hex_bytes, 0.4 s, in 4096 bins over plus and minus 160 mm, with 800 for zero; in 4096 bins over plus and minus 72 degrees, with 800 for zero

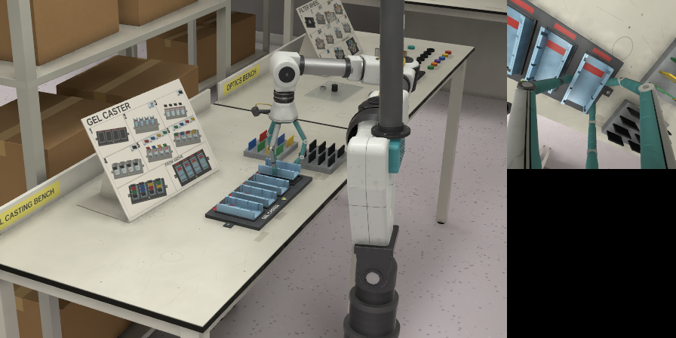R 97 1006 2277, 0 100 -1, 45 0 89, 64, tips 0 -47 199, 28 18 198, -29 19 199. Base. Camera 1953, 1 41 91, 100 -1 0

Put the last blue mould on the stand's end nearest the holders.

7FE7F78047F98037FFB85800800800800800800800800800800800800
